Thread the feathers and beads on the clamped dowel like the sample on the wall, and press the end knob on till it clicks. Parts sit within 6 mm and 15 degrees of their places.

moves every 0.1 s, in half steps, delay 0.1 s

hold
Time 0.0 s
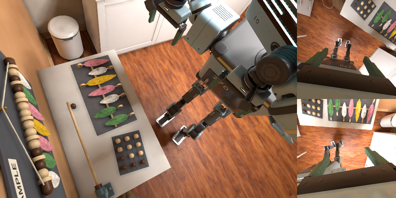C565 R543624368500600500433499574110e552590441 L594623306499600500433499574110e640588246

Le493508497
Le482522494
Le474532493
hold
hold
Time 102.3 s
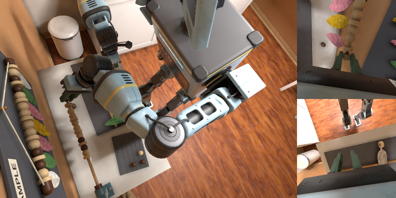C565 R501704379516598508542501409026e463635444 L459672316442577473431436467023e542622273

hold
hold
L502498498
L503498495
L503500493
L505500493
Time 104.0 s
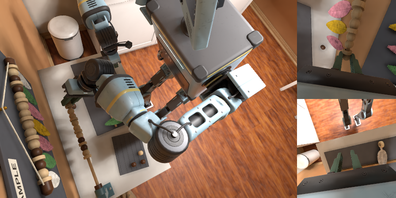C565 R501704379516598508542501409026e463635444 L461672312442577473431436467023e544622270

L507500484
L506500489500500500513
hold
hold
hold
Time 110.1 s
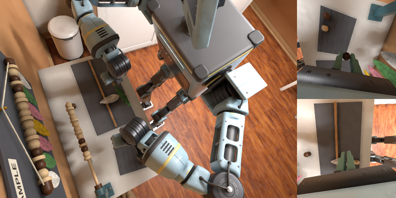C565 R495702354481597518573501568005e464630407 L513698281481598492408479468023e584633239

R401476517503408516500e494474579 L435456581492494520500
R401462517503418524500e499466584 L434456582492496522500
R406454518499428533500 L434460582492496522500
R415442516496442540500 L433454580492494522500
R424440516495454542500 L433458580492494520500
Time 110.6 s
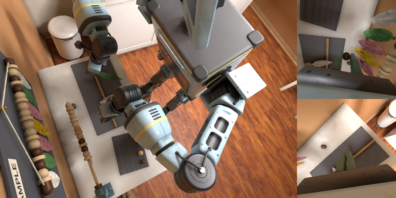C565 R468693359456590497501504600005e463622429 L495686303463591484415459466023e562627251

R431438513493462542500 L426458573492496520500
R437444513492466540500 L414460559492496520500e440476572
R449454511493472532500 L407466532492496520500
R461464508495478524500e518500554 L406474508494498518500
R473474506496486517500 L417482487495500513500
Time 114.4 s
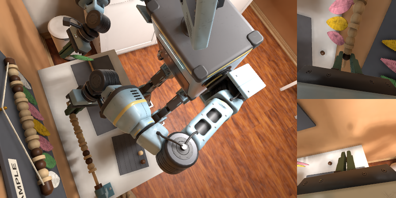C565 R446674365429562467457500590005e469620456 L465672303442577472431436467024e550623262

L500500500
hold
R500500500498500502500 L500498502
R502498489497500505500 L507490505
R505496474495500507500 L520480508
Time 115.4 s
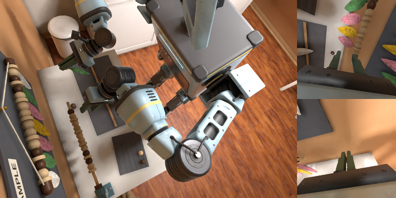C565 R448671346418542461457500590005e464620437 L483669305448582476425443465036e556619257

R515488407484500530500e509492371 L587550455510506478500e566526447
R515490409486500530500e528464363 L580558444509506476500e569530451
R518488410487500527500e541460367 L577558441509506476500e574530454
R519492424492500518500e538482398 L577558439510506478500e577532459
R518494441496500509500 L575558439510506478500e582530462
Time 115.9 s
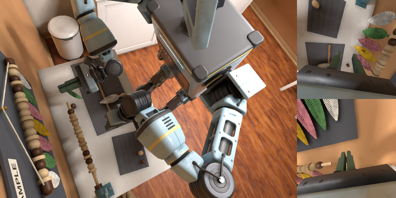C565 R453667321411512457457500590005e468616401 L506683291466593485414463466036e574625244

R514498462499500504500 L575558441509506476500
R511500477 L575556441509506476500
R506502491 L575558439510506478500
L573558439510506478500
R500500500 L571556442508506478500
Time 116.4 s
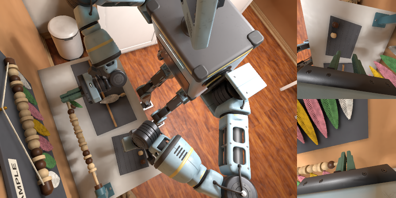C565 R456667313410509457457500590005e473617390 L526699274486599495406485469036e596634236

L566554447506506480500
L552550458505504487500e542510497
L538546469502502491500
L524532479501500496500
L512520489
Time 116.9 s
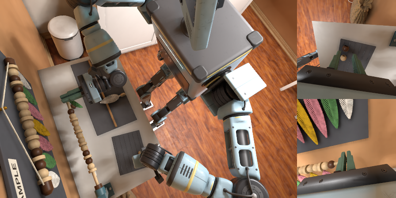C565 R456667313410509457457500590005e472617390 L540713262499600500404499472036e610638234

L505510495500500498500
hold
hold
hold
R502500498
R503502495
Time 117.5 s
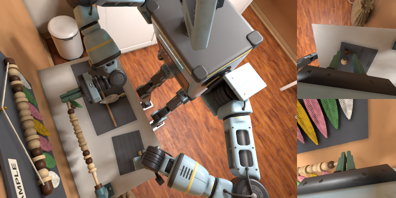C565 R456667313410509457457500590005e472617390 L541715261500600500404500472036e611639234

R504502491
R504500491
R504500491
R504500491
R504500491
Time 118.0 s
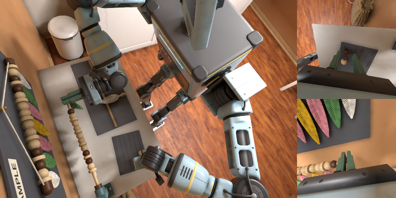C565 R457667311410509457457500590005e473617388 L541715261500600500404500472036e611639234

R504500491
R503500493
hold
hold
R503500493 L500510500
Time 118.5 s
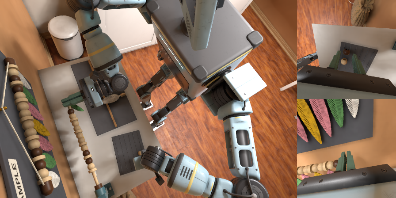C565 R457667309410509457457500590005e474618387 L541715261500600500404500472036e611639234

R506500489500500500512 L500520498
R506500491 L500526498
L500526498
L500522500
L500516500
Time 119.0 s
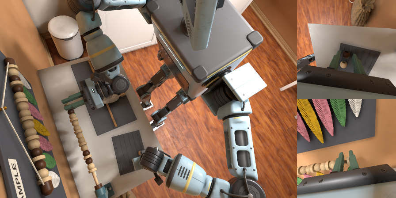C565 R458667307410509457457500590017e475618385 L541720261500600500404500472036e610641234

L500510500
R502500500 L500504500500500502464
R511500506e507488494
R524500515500500498500e516472488
R534502536504500491500
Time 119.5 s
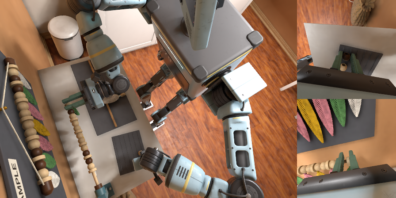C565 R459667308410509457457500590017e475617385 L541722261500600500404500472023e610642234

R538508553510502481509
R525508568514504468500
R510512578516508458500
R506514576513518454500
R507520570509528455500
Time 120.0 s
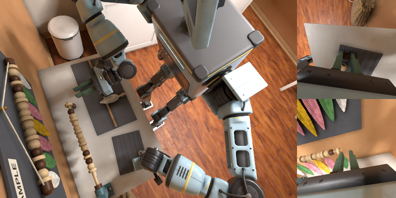C565 R467669323414533461460501592017e472610395 L541722261500600500404500472023e610642234

R509524561505536456500 L500488500
R512526555502544461500 L498472500
R515526550500552463500e492518502 L495450505498500500500
R516526546499556465500e501500496 L486434513498500502500e500490500
R517526543497558466500e503494497 L466436532498498509500e476478501
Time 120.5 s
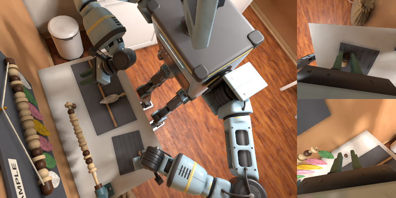C565 R470675340425566492497508600026e468614403 L541716262499600500404499472023e610640234

R521528542497558466500 L446448552495496513500
R524530544495562468500 L430456566493494516500
R525532550491568469500e492506518 L425460571494494518500
R532532553488574472500e492506528 L427462571492496520500
R538530553485582477500e483524545 L429462570492496520500
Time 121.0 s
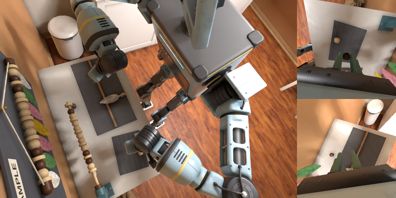C565 R476684352454586523555506583026e467616405 L526702276487599495406487469023e596635236

R540536555484592481500e481532553 L428460573492494520500
R540536553481596488500 L425462571494494520500
R543532550482598492500 L427462571494496520500
R544530546482598494500 L427460571492496520500e414474547
R544532542485598497500 L427460571492494520500e416472555
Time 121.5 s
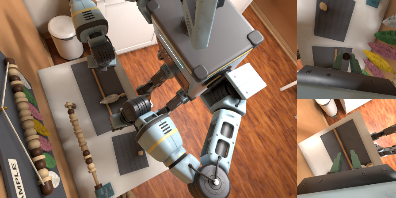C565 R487693366493595529599504512026e463623420 L507691296470595487412467466023e573630244

R541532538487600499500e497534572 L427460571492494518500e419480560
R537528531492596500500 L429462568492496518500e425482563
R534526527496590499500 L426464567494496520500e434478565
R529518522498578500500 L416460557494496520500e440482566
R522516518498562500500 L409466544492496518500e448490562
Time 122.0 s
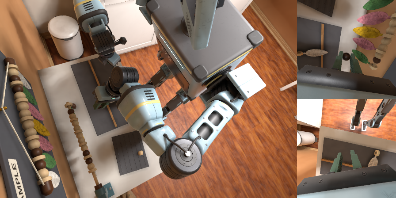C565 R498701376513598514571501429026e463630438 L487680315455587479421450465023e551624261

R512512510498540500500 L408474520493498516500e462492551
R507506505500524502500 L408476499495500515500
L424486481496500511500
R502502500500504500500 L443492473496500509500
R500500500 L470496476
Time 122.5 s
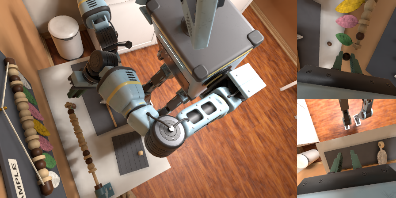C565 R501704379515598508542501409026e463632444 L463673320444578473429438466023e541622274

L490498482
L498500488
hold
hold
hold
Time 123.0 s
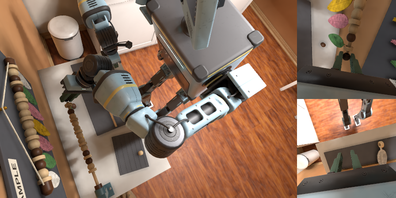C565 R501704379516599507541500409026e464632444 L459672316442577473431436467023e541623273

L502500500
L503500495
L503500493
L505500493
L504500491
L504498491
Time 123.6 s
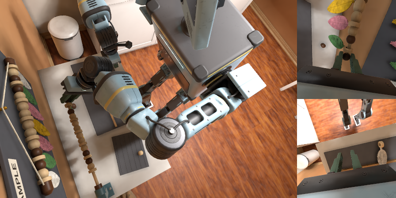C565 R501704379516599507542500409026e464632444 L460672315442577473431436467023e542623272

L506500489
L506500489
L503500493
L502500498
hold
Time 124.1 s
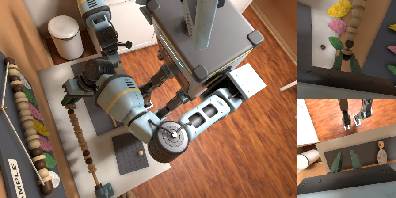C565 R501704379516599507542500409026e464632444 L461672312442577473431436467023e544623270

hold
L504500491
L507500484
L507500484
L506500489498500500513
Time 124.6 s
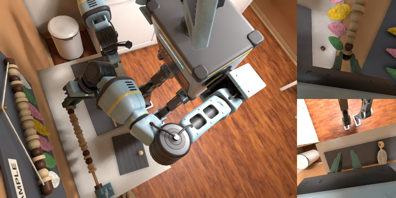C565 R501704379516599507542500409026e464632444 L462672310442577473431436467023e545623268

hold
L500500498500500500500
hold
L502500500
L509492504
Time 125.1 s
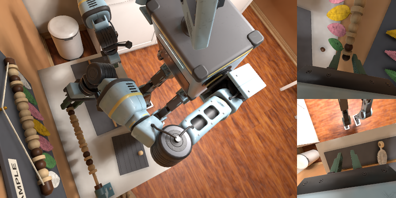C565 R501704379516599507542500409026e464632444 L462672309442577472431436467036e546623267

R502500498 L520482508
R506502491 L544476513503500495500
R512504479 L570482514504500491500
R522506459 L593500505507502486500
R532510440 L600520491508502480500
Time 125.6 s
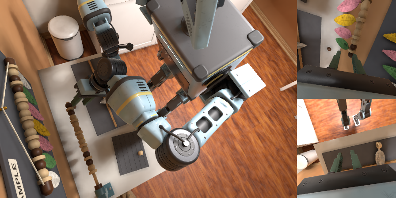C565 R503705375516599507541500409026e463633441 L475668312445580474428439466036e549620264

R541512424 L598538471510504478500e553506450
R544514417 L589550458509504476500e560516444
R544516419500498498500 L583556450509506476500
R538520429 L579560446509506476500
R529524445500500500500 L576560443509506476500
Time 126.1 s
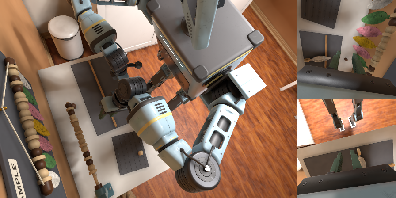C565 R514709354516598508542500409026e462636414 L499680302462591483416459466036e564623250

R520526461 L576560443509506476500
R513524477 L576560443509506476500
R508516488 L574556445510506478500e573524470
R503508495e501498494 L576558445510506478500e574522474
L576558443510506478500
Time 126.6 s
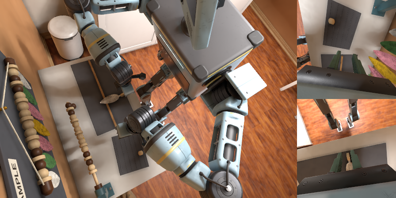C565 R518714346516598508542500409026e465641402 L520696286482598493407481468036e584632239

L570556446508506478500
L564554454506506480500
L549548463505504487500
L537544472504502491500
L523530483
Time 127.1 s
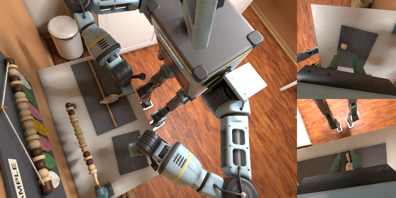C565 R518714346516598507542500409026e465640401 L536711273499600500404499472036e601639235

L512518491
L505510497
hold
hold
hold
R500512500 L498508500
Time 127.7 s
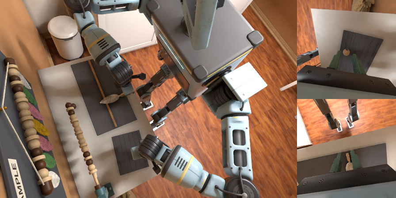C565 R518714346516598507542500409026e465640402 L539715271500600500404500473036e604641235

R500524500 L498518502
R500532498 L500526502
R500534498 L500528500e492504502
R500528500 L500524500
R500520500 L500516500
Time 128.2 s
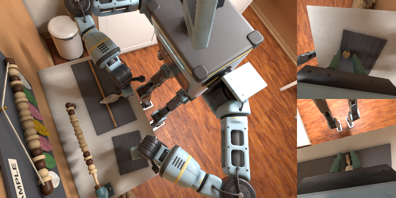C565 R518721346516598508542500409026e465644401 L538720271500600500404500473036e603643235

R500512500
R500504500500500500474 L500504500500500500464
hold
hold
hold
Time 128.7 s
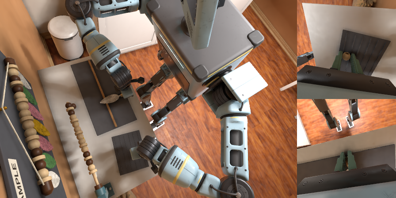C565 R518724346516598508542500409009e466646401 L538722271500600500404500473023e603643235

hold
R500488500
R500472500
R498450502500496500500
R495432507500490500500
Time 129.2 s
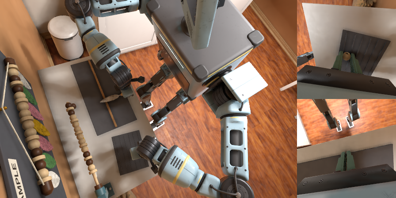C565 R518721346516598508542500409005e465644401 L538722271500600500404500473023e603643235

R490438521502466500500
R482458532502440500500 L500498500
R476474540502420498500e496474517 L500486500
R471484545502408498500 L498470500
R466488544502404500500 L493448506498500500500
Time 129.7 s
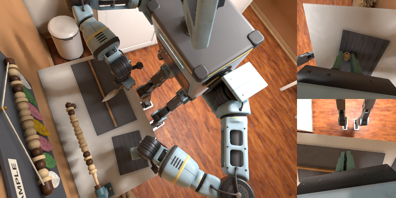C565 R515707352512598515575501434005e464635405 L538721271500600500404500473023e603643235

R464488540504404501500 L483430514497498505500
R456488534504404501500e497480517 L460432533496496511500
R446488526502404502500e497476525 L439446552495496515500e440474509
R434490516502404502500e496478531 L426454565492496518500
R424490508503404503500e498480531 L420454568492494520500
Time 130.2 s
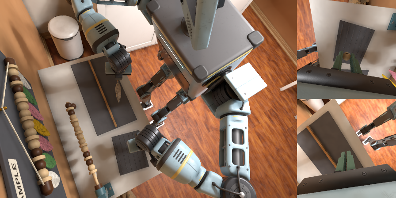C565 R504704363495597522598501519005e463630411 L531705278492600497405492470023e597637236

R420492501503404505500e499482533 L422458568492494522500
R417488495504402507500e499482541 L422456566492494522500
R414482492504404511500e498478549 L422456566490494522500
R412478492503406516500e501474555 L422458566490494522500
R409464495501414524500 L420456568492496522500
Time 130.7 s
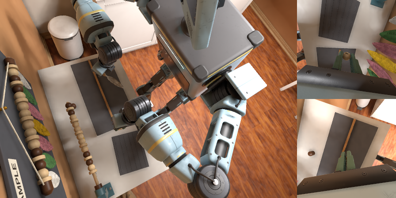C565 R481700363473595512546502589005e463625422 L510693297474596488410471467023e572631244

R412450498499426535500 L422456568492494522500
R420440501497442542500 L422456566492494522500
R429438505495454542500 L420456564490494522500
R438442505492462540500 L415458553490496522500e439476568
R442444506492466539500e518492566 L407460542492496520500e448480564
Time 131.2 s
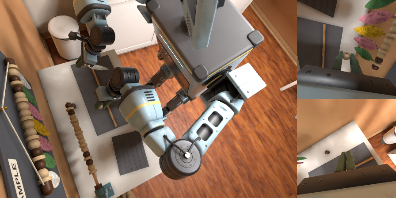C565 R458686363444582486482504598005e465618440 L488681315456587479420451465023e551626260

R452452504493472532500 L402468519494498518500e460490553
R464462502495478526500 L405476498493500516500
R476478501497486517500 L421486482496500511500
R486486501498492511500 L442490476498500509500
R494494501499496504500 L468496474
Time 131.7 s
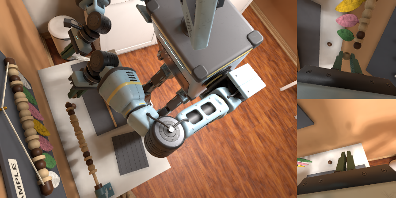C565 R447675365429563468459500591005e469618455 L463673320444578473429438466023e541623274

R498496500 L488498480498500502500
L498500488
hold
hold
hold
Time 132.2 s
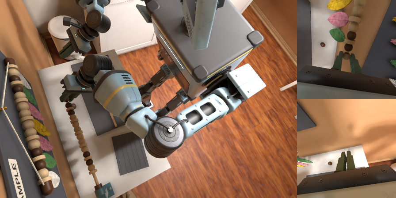C565 R446674365429561466457500590005e470619456 L459672316442576472431436467023e541624273

L502500498
L503500495
L505500493
L505500493
L504500491
L504500489
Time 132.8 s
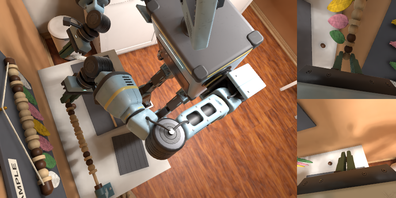C565 R446674365429562466457500590005e470619456 L460672315442577472431436467023e542624272

L505500487
L505502487
L504502489
L504502489
L504502489
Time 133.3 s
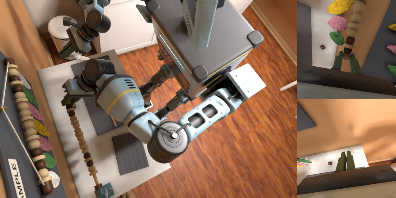C565 R446674365429562466457500590005e470619456 L461672312442576472431435467023e544623269

L505502487
L505502487
L504502489
L504502489
L504502489
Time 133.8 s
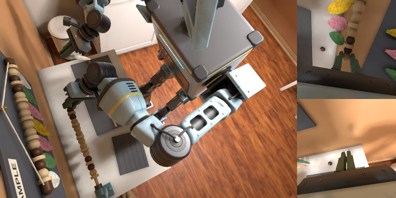C565 R446674365429562466457500590005e470619456 L462672309442576472431435467023e546623267

L504502489
L504502489
L503502487
L503502487
L505502487
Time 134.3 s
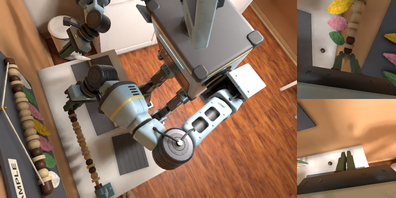C565 R446674365429562466457500590005e470619456 L464672307442576472431435467023e547623265

L506502489
L502502491
hold
hold
hold
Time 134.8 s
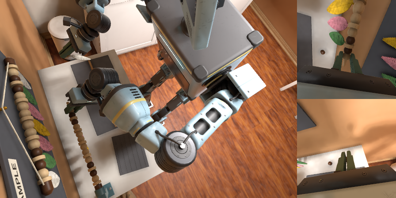C565 R446674365429562466457500590005e470619456 L465672305442576472431435467023e549624263

L500502498500500500513
hold
hold
hold
R501500494498500502500 L505494503
R503498483497500507500 L511484506
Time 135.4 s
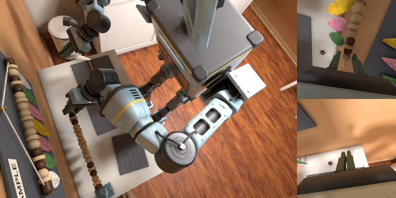C565 R446674365429562466457500590005e470619456 L465672304442576472431436467036e549624263

R504494462494500511500 L531478510502500498500
R507490437490500521500 L559478516503500493500
R511488418487500527500e476500395 L584490509505500487500e531480475
R515486407484500530500e480504377 L599508493510500481500e547486461
R516486401484500532500 L600526472511500477500e555506451
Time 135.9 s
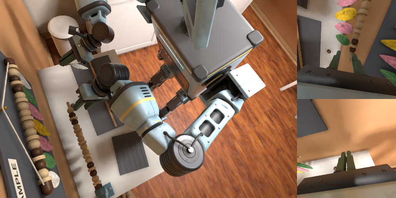C565 R447672352420548462457500590005e465618440 L477668307446580474428440466036e553620260

R516486401484500532500e499512371 L592542452511500475500e564520445
R516486403484500532500e518482365 L581548438513500475500
R517486408486500530500e538462361 L573552431513500475500
R519488418489500523500e541474383 L571552430511500475500
R521498434495500513500 L571556430511500475500
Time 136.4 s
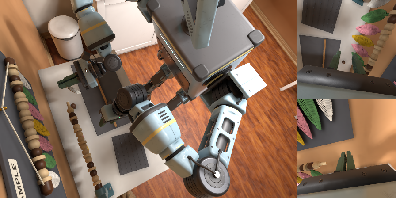C565 R451667325411516457457500590005e468616403 L500678294464592483417460461036e572624245

R517494454497500507500 L567548431511500475500
R512498471 L567550431511498475500
R507502484 L567550431511498475500e569520479
L564546433511500477500e564518484
L555540443510500481500e549516492
